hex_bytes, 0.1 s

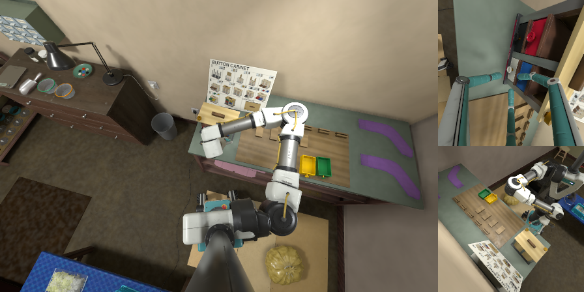R 20 926 392, 16 84 51, 54 -51 67, 41, tips 0 -31 200, 22 13 200, -21 13 199. Base. Camera 1028, 0 94 35, 100 0 0

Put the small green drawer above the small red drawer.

7CA81B7E181280D9D6C32800800800800800800800800800800800800
